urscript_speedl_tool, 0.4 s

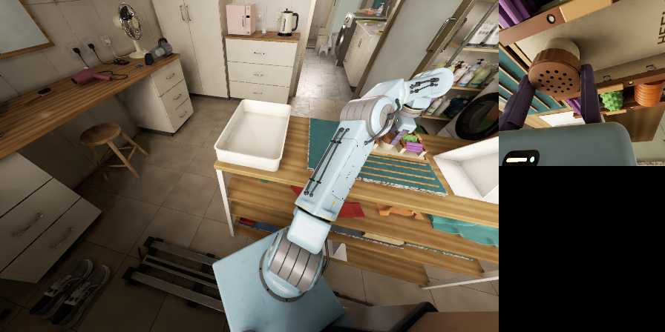R 583 420 556, 0 100 0, 39 0 92, 55. Base. Camera 492, 0 75 66, 100 0 0

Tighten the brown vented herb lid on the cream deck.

speedl(in_tool([-0.053, -0.020, 0.001, 0.01, 0.00, 2.05]), a=5)
rq_move(95)
set_base([0.000, 0.000, 0.000])
